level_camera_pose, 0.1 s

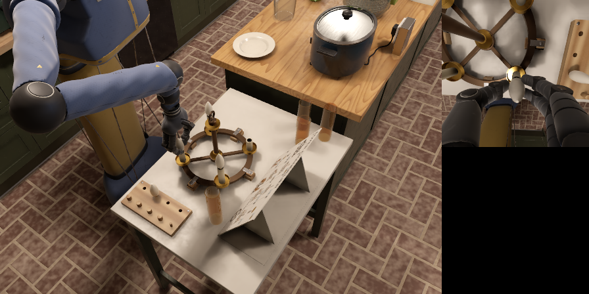R -230 1128 965, 1 100 0, -58 0 -81, 21, tips 0 -22 177, 15 20 178, -15 22 178. Base. Camera 1255, -5 77 64, 100 7 0
R443782491501600500442500419021t500500500i500500500m500500500 B500500500

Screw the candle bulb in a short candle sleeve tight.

R442782491501600499413500451006t500510497i500495498m500492498
